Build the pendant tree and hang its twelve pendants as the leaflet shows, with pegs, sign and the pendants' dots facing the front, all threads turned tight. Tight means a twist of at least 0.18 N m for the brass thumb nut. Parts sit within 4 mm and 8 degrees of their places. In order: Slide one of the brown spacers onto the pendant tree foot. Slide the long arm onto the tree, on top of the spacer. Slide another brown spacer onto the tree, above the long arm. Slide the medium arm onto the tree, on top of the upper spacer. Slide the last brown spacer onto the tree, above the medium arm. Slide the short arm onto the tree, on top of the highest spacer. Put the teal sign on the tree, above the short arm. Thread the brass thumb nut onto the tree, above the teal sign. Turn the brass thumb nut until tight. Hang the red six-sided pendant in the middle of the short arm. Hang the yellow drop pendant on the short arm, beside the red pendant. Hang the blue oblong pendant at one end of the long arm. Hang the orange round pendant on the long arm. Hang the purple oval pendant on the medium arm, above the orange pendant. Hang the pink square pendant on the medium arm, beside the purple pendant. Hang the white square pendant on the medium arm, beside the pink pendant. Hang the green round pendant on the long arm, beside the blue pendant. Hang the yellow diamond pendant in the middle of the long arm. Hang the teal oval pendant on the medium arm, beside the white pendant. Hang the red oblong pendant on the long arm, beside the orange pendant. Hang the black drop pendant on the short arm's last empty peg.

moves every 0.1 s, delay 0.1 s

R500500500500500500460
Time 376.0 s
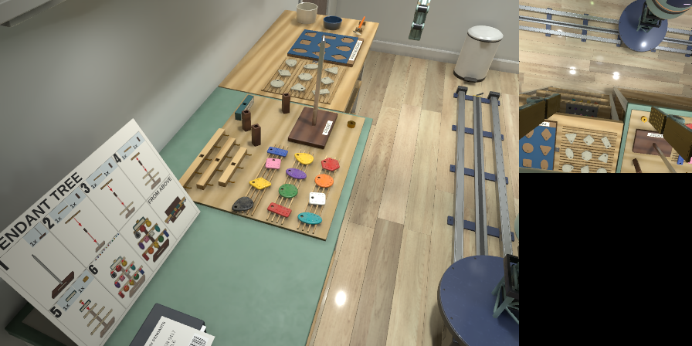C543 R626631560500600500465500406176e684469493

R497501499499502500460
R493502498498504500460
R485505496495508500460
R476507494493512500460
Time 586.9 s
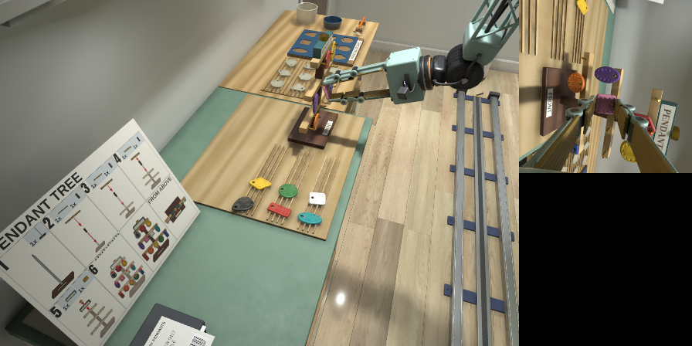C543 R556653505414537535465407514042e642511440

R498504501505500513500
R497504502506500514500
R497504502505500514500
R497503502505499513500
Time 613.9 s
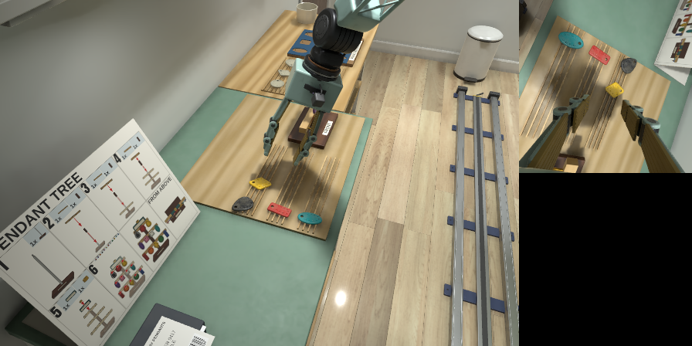C543 R514674456473596491404474510071e594510407

R470515487501500483500
R478514491501500485500
R488511495501501490500
R496505498501501495500
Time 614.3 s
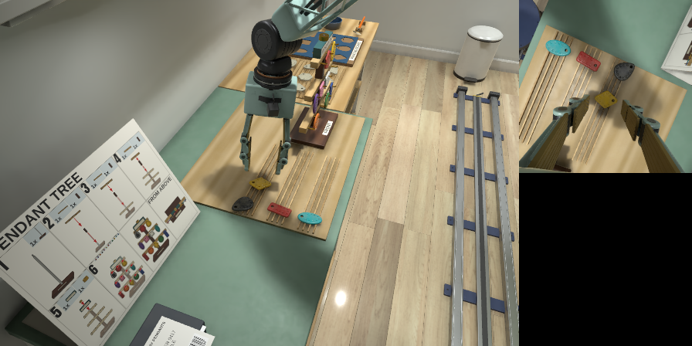C543 R503680452496599491400497509071e579523404

R499502499
hold
hold
hold
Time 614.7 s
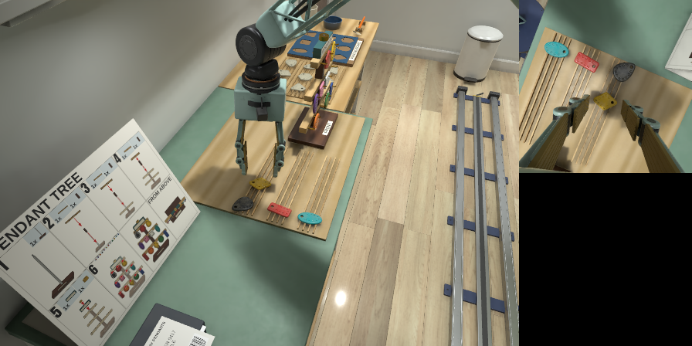C543 R502681452499600491401500510071e578523404

R500505500500501500500
R500510500
R500518499500502500500
R500521499500503500500
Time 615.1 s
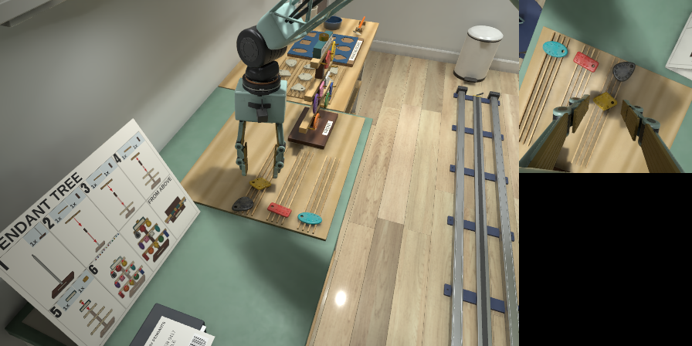C543 R502683452499600491401500511071e577525404

R500521499
R500516499500501500500
R501510499
R500506500
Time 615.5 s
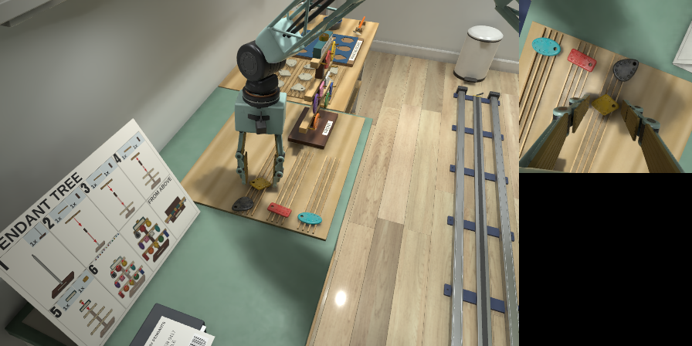C543 R502691451499600491401500514071e575529406

hold
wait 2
R500500500500500500485
hold
hold
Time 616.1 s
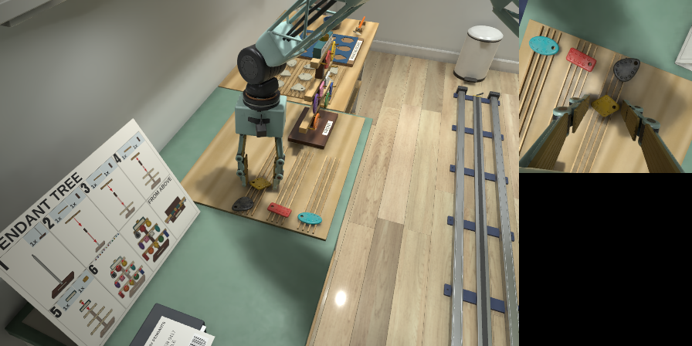C543 R502692451499600491401500514071e574529406

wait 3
R500500500500500500494
hold
hold
R500496500
R500491500500500501500
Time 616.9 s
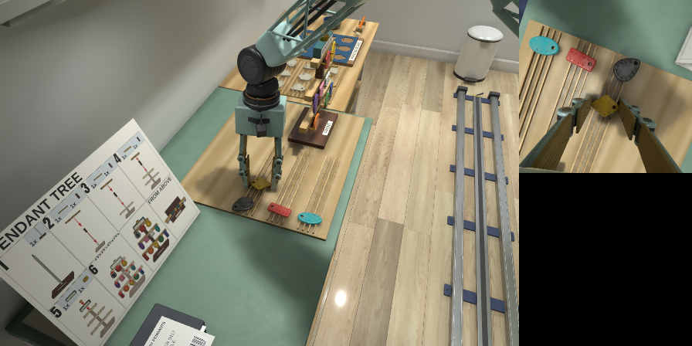C543 R502692451499600491401500514061e575529406

R503482502500500503500
R507476506500500505500
R517472511499500510500
R528474516499500515500
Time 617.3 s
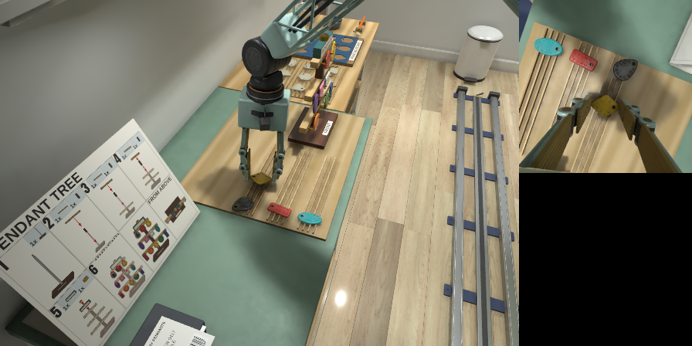C543 R504684452494599492401495514061e582521405

R540476521499500517500
R547479524499501517500
R549483523500502515500
R547486522500502513500
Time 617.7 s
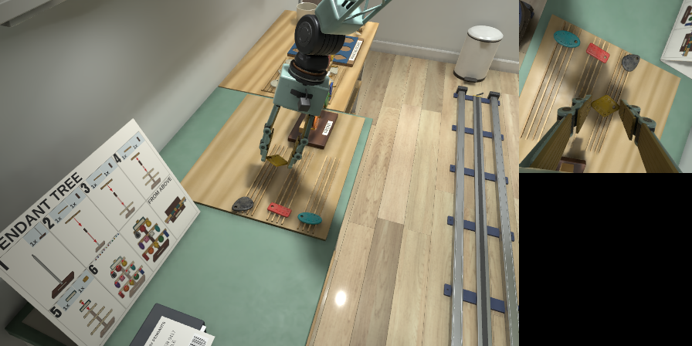C543 R520675461470595492405472514061e604506411

R545488520500502511500
R544491520500502511500
R543491521501502512500
R542493523502503513500
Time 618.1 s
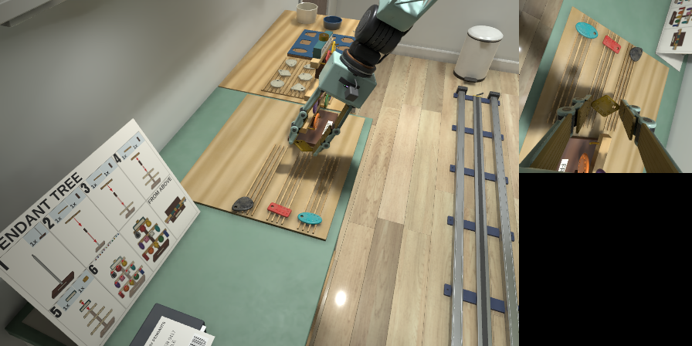C543 R539670469453588495412455517061e621500418

R540495526502503514500
R540497532503504515500
R539499539504505516500
R534503546505507518500
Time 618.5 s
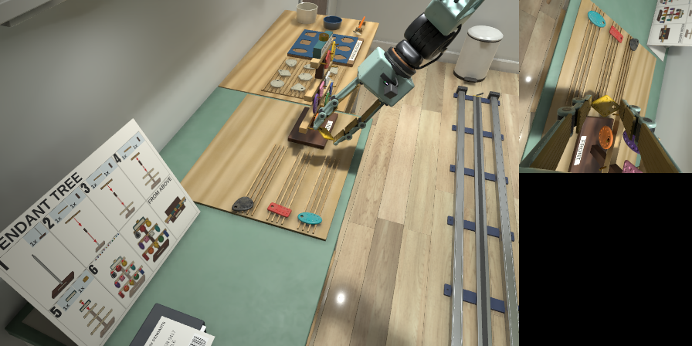C543 R556668481436577501424437519061e637501428

R528506550506507518500
R518509550507508518500
R510510547508508518500
R500512538509508517500
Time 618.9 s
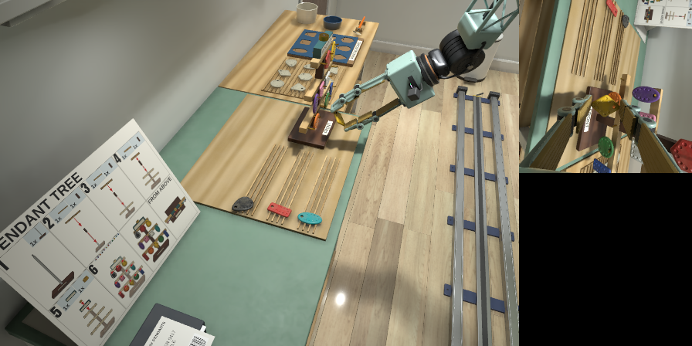C543 R566671500420559513444420520061e648515446

R493511527508507515500
R490509515506505511500
R491506507504503507500
R494503501502501504500
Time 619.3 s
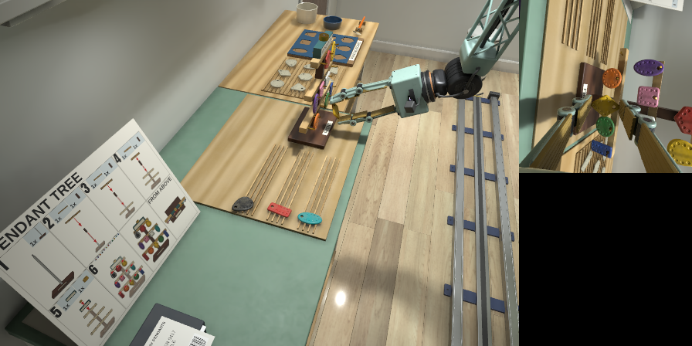C543 R565675511413542524460409516061e648527455

hold
hold
hold
hold
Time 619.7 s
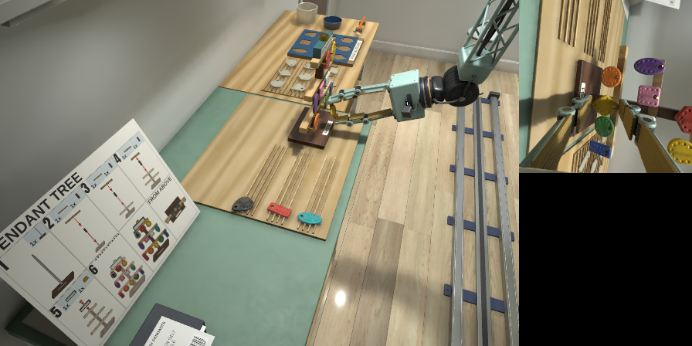C543 R563675511412540525463408515061e648528456

hold
R499500499
hold
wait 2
R498501501
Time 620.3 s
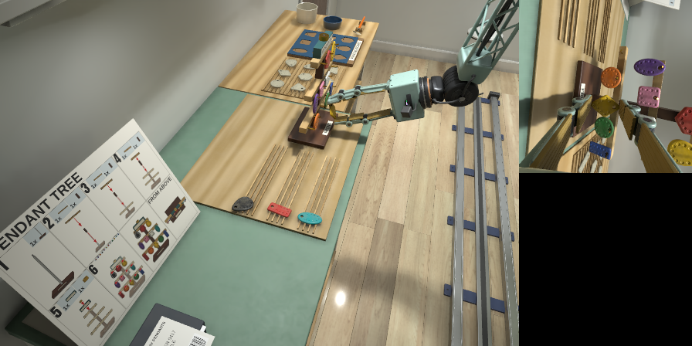C543 R563675511412540525463408515061e647528456

R496502501
R494503502501500501500
R493503503
R493503503
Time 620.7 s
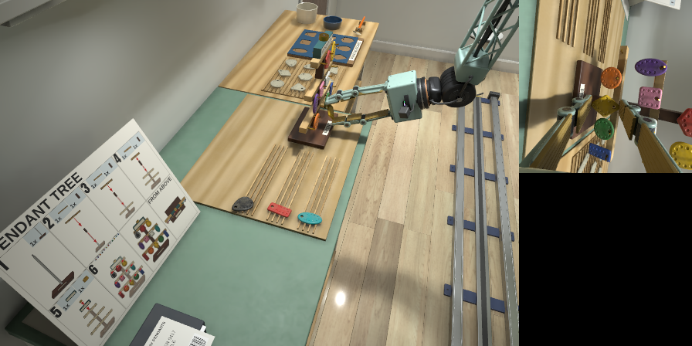C543 R561676511411539525463408514061e646530456

R494502503500500501500
R495502502502500504500
R496504502503500507500
R496505501504500511500
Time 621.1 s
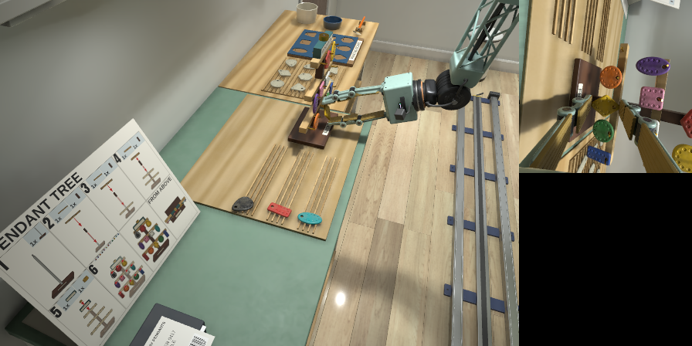C543 R559677512410534526468406512061e645535459

R497504501504500513500
R497503501505500514500
R497503502506500514500
R496503502505500512500
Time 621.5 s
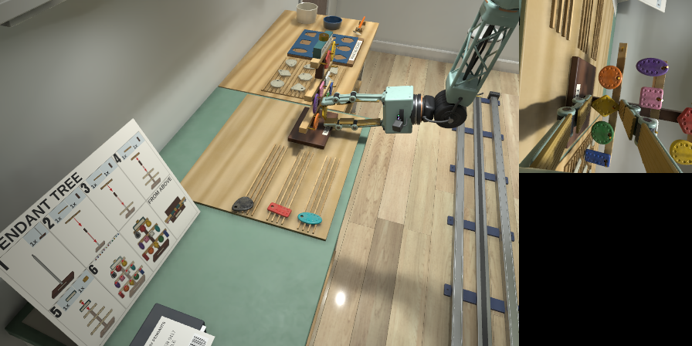C543 R557678513405517527484401506061e644548466

R496503502504500510500
R496502501502500507500
R497501501501501505500
hold
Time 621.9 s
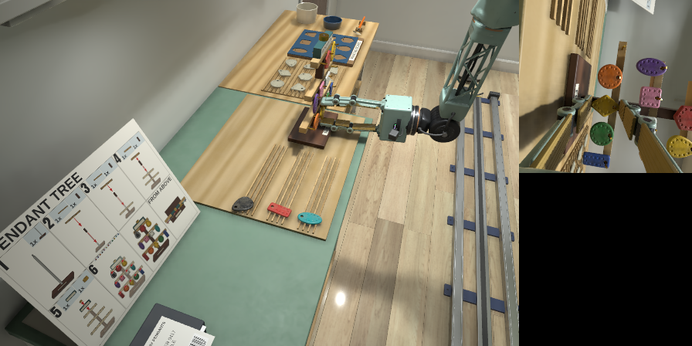C543 R556679513404506528494400502061e643558470

R499500501
hold
hold
hold
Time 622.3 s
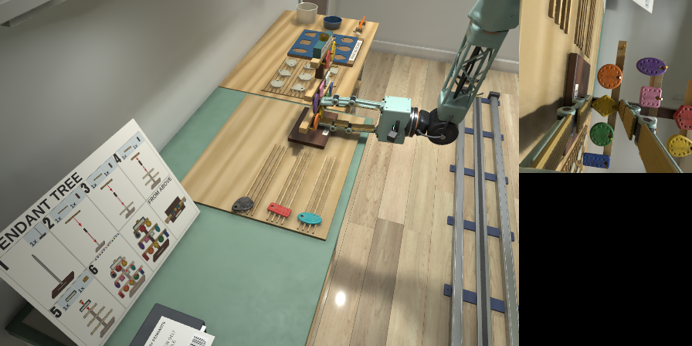C543 R555679514404505529495400502061e642558470

hold
hold
R501500500
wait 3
R500500500500499500510
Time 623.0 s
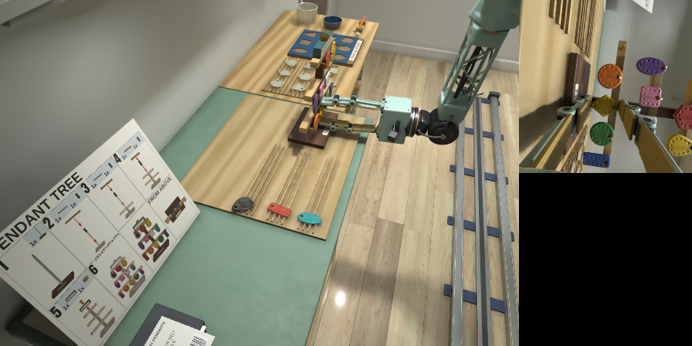C543 R556679514404505528495400502061e642558470

R500500500500499500506
hold
hold
R500500500
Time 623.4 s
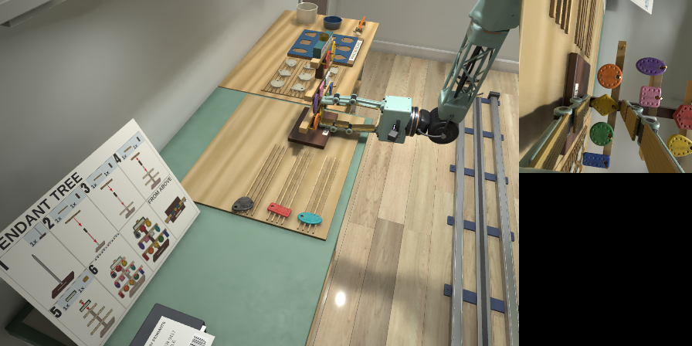C543 R556679514404505528495400502068e643558470

hold
hold
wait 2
R504500499
R508499497
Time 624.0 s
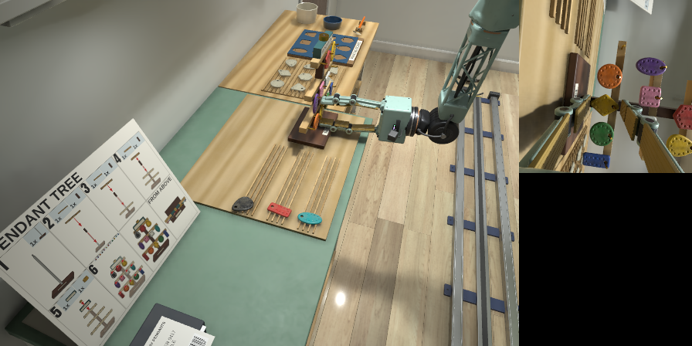C543 R556679514404505528495400502068e643558470

R514498495499500498500
R516496492497499495500
R514491487494498491500
R510486482492498487500
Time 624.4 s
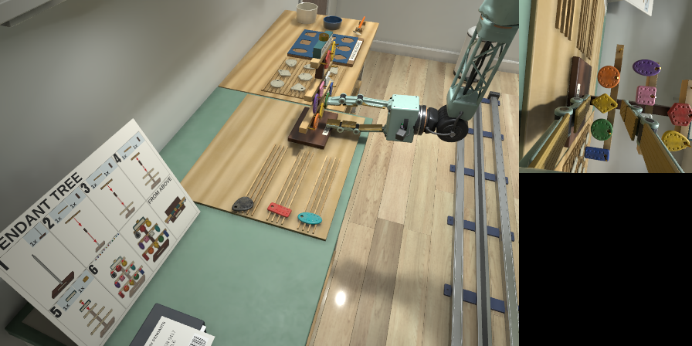C543 R562678510404512527489401506068e648551468

R504480475491497484500
R502476470491497483500
R498475467491496482500
R496473464492496482500
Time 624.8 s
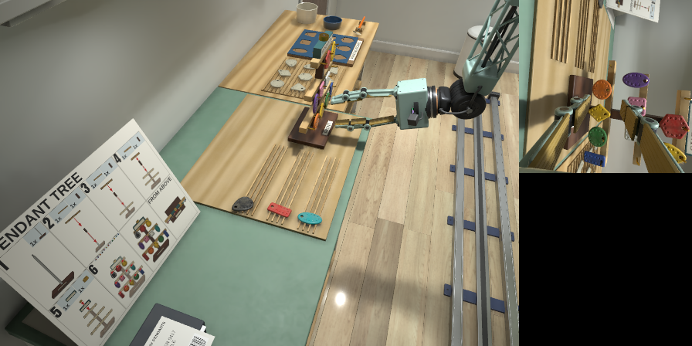C543 R563669499409535521469407517068e648525453

R492474460492496482500
R490476457491495481500
R486480455491495481500
R484484454492495480500
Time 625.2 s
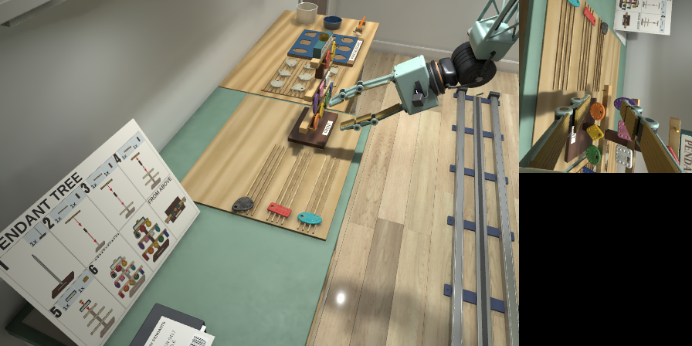C543 R559659482419557512446419525068e644501431

R481491454493495480500
R479497454493495480500
R478504455494496481500
R478509455495496482500
